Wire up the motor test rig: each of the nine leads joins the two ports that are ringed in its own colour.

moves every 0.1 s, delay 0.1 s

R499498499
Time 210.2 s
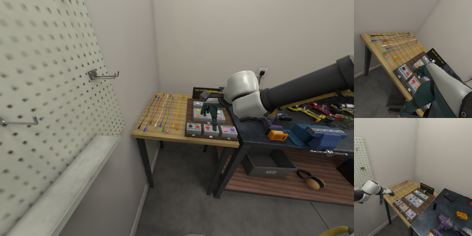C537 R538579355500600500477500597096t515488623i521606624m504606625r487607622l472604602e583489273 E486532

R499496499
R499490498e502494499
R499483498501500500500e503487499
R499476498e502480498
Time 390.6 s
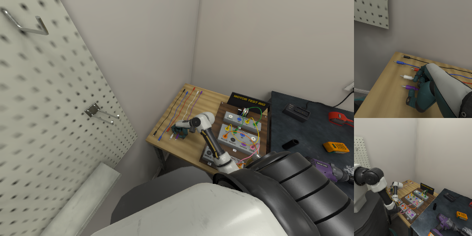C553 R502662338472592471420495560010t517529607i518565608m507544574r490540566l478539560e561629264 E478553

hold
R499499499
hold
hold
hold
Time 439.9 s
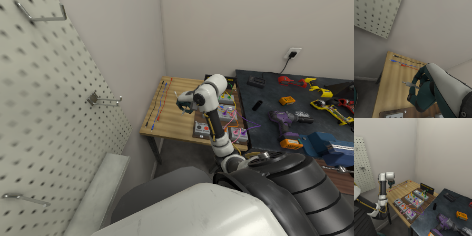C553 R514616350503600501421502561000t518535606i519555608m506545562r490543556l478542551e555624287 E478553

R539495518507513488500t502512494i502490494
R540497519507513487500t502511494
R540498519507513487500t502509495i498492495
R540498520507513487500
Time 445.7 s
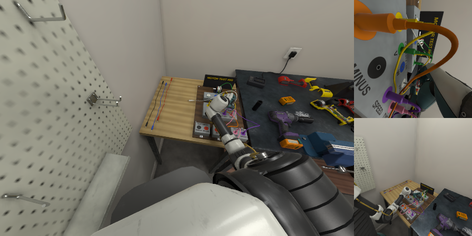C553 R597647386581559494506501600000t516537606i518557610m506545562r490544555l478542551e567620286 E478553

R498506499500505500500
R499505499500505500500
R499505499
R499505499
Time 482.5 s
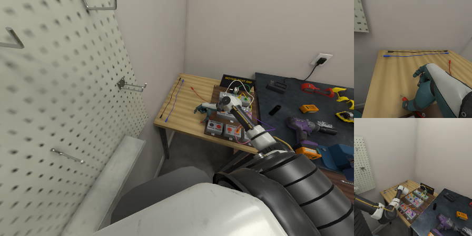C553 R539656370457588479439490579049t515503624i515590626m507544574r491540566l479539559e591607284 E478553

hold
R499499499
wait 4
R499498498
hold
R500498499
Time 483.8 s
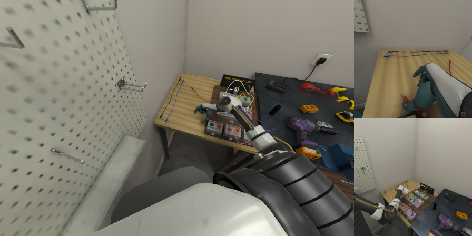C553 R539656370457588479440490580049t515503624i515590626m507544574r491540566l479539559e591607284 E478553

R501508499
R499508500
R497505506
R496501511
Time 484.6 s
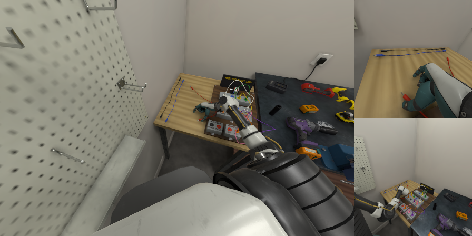C553 R538660377456588481443490582049t515503624i515590626m507544574r491540566l479539559e583610288 E478553

R497498508
hold
hold
hold
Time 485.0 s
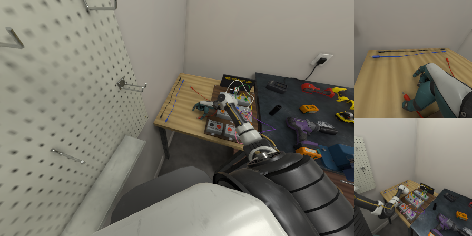C553 R537660379456588481443490582049t515503624i515590626m507544574r491540566l479539559e581611290 E478553

hold
hold
R501498498500503499500t501502499i500497496
R502496496500506497500t501508493i500489482
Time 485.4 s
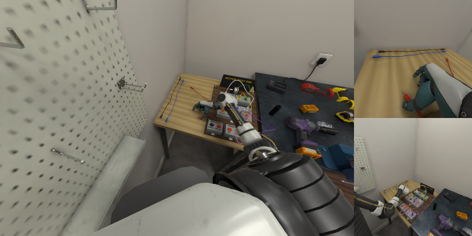C553 R537660379456588481444490582048t515503624i515590625m507544574r491540566l479539559e581611290 E478553

R503495495499507496500t501512484i501489483
R502496495499507496500t500510484i501491488
R502497495499507497500t500509489i501490497
R502497495500507497500t501510495i501489499
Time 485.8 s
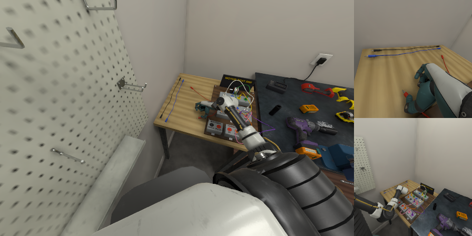C553 R539659378459590484452493587029t516516609i516576608m507544574r491540566l479539559e584611286 E478553

R503498495500507496500t501510499i501495500
R503499495500507496500t501509500i501495500
R502500495499507497500t500501499i501495498m500500499
R502501495499507497500t500497500i500497500m499500500
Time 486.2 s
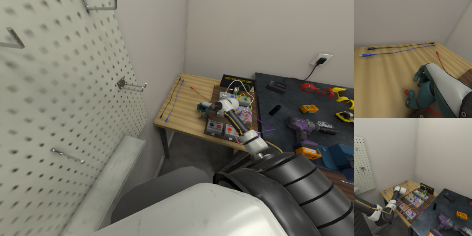C553 R541659376462592488461496592013t517527607i518567608m507544574r491540566l479539559e586612282 E478553

R502502496499507496500t500500499
R502503496499507496500t501503500
R502503496500506497500
R502502496500506497500t501508497i502492496m500500498r499501499l500501499
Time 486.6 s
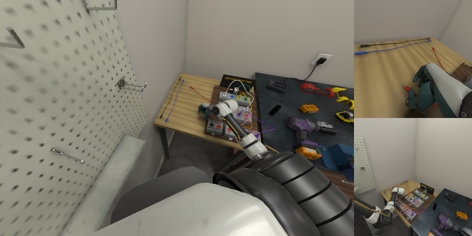C553 R542661375466594491471499596011t518528606i518565608m506544574r491540566l479539559e586614278 E478553

R501502497t500501500i500499500m501500500r499501500l500501500
R500500498500502499500i500501501r500500501l500500501
Ri499504502m500500501
R499499500
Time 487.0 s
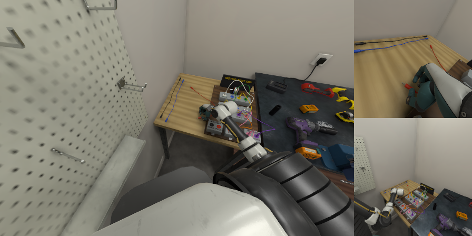C553 R543661374467594492475500597008t518530606i518563608m507543574r490540566l479539560e585615276 E478553

hold
hold
hold
R499500498500506500500
R499503497500512500500
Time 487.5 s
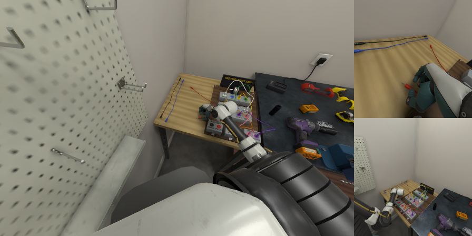C553 R543662374467594492475500597009t518529606i518564608m506543574r490540566l479539560e585615276 E478553

R499505496500515500500
R499505497500515500500
R499505498500510500500
R499506499
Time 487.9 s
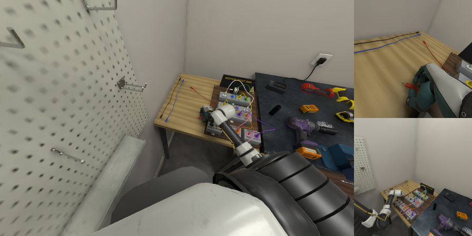C553 R543664373466594498494500600009t518529606i518564608m506543574r490540566l479539560e582618272 E478553

hold
hold
hold
hold
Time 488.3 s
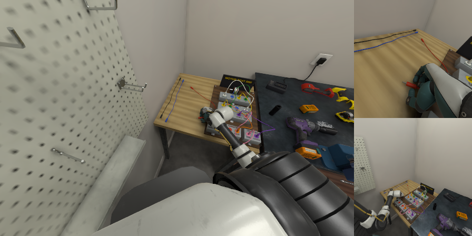C553 R543666373466594499498500600009t518529606i518564608m506543574r490540566l479539560e580620271 E478553

R499499499t500505500i500495500
R499500500
Ri501495500
Rt500502500i501495500
R500499499i501495500
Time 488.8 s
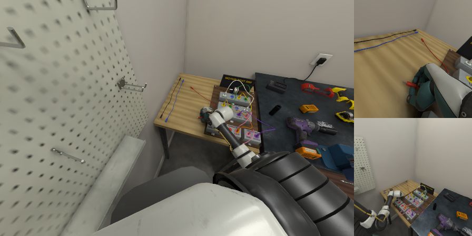C553 R543666373466594499498500600002t518534606i519559608m506543574r490540566l479539560e580620271 E478553

Rt500498500i500497500
Rt500501498i500497497m500500499r500500499l500500499
Rt501506496i501493495m500500497r500500497l501500497
Rt501510495i502491494
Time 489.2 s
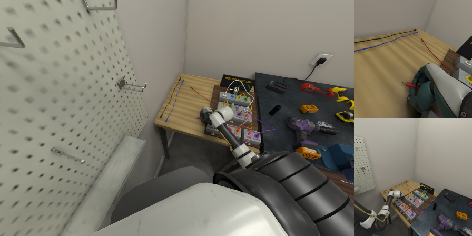C553 R543666373466594499498500600001t518534605i519556607m506543573r490540565l479539559e580620271 E478553

Rt501510496i502490495m500500497r500500497l501501497
R499497500500500499500t501512495i502489494m500500497r500500497l501500497
R499486499500500497500t502515493i503486492m500500497r500500497
R500473499501500495500t502516492i502485491m500500497r500500497l500500498
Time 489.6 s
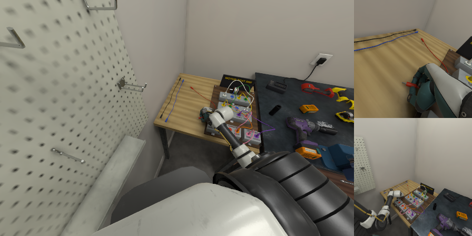C553 R543664373468595499498500600000t517535605i520555607m506543569r491540561l480539555e580619271 E478553

R502464497501500490500t502516491m500500497r500500497l500500498
R504460494502501486500m500500497l500500498
R506456493503502483500
R508456491503503482500i503485490m500501497r499501498l500501499
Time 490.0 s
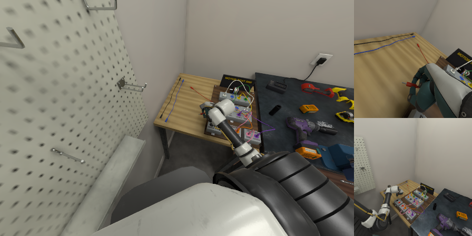C553 R545651372482598502499498600000t517535605i519555607m506544565r491540559l479539553e582618272 E478553

R510456489504503482500
R512458488504502482500
R514459486504503481500m500501499r500502499l500501499
R516461484503503481500
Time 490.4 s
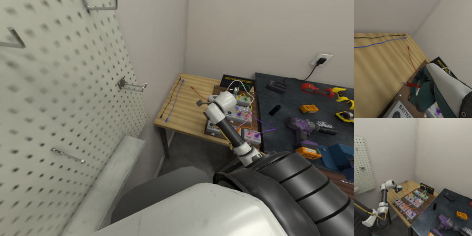C553 R551633367509599508501492600000t517535605i519555607m506545563r490540557l479540552e582618273 E478553

R518467482502504481500
R520472481502504481500
R522479480501504481500r500501499l500501499
R523485480500504481500
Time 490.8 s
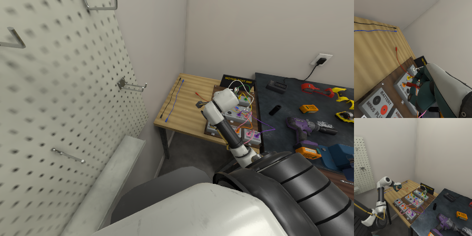C553 R561620360535593511504487599000t517535605i519555607m506545562r490542556l478541551e578620274 E478553

R524492480499505481500
R523498481498506482500
R523506482497506482500
R522514484496506482500
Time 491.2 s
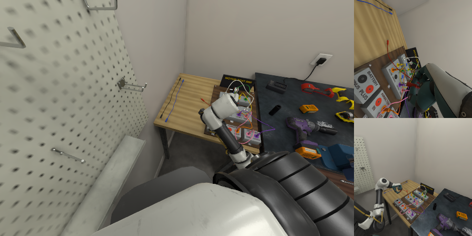C553 R574618350561579505509487599000t517535605i519555607m506545562r490543556l478542550e577622267 E478553

R521525486495505483500
R519534488494505484500
R516540489494504487500
R511540492495503490500
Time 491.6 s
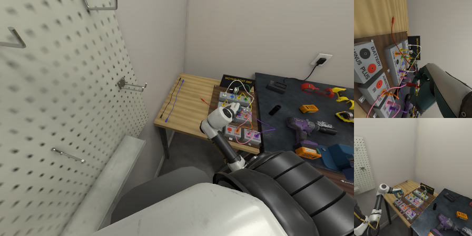C553 R582628345576565495513492599000t517536605i519555607m506545562r490543556l478542550e576624259 E478553

R506534495497501494500
R502527497
R500515499
R499507500500500500500
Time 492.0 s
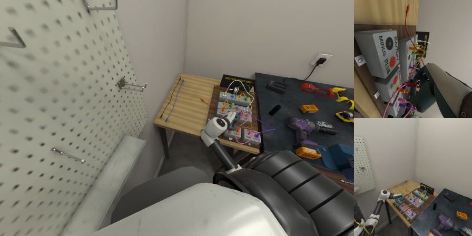C553 R585642343580559491514495599000t517535605i519555607m506545562r490543556l478542550e572625251 E478553

hold
hold
R499499500
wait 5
R499498501
hold
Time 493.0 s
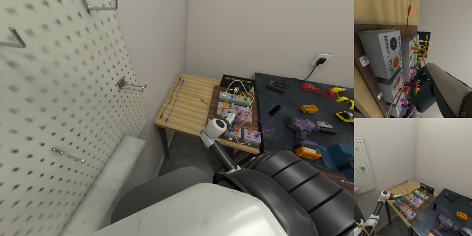C553 R585643343580559491514495599000t517535605i519555607m506545562r490543556l478542550e572625251 E478553

hold
hold
R499503501502500499500t503517491i503484490
R500506501504500499500
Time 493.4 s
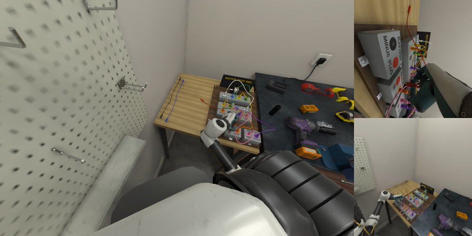C553 R585644344581559492514494599000t517536605i519555607m506545562r490543556l478542550e572626251 E478553

R500507500
R499505500502500500500t503517490i503483489
R499504500
R499503500
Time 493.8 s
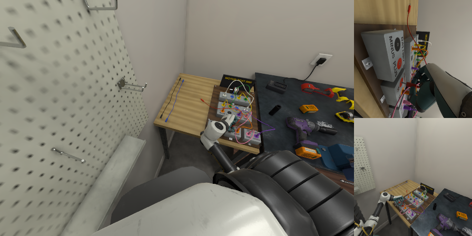C553 R585646344581559494514491599000t517536606i519555608m506545562r490543556l478542550e571626250 E478553

R498501501
R496500501
R495500501
R494500501
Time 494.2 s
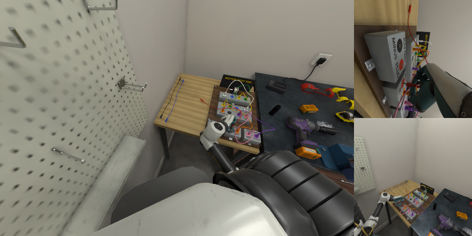C553 R585647344581559494514491598000t517536606i519555608m506545562r490543556l478542550e571626249 E478553

hold
Rt504518489
hold
hold
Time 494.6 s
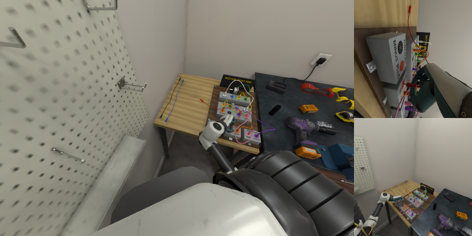C553 R584647344581558494514491598000t516536606i519555608m506545562r490543556l478542550e569626249 E478553

R498500500500501500500t505523485i505479484
R497500500500502500500t505524484i505478483
R497501500501503500500
R497502499501504500500
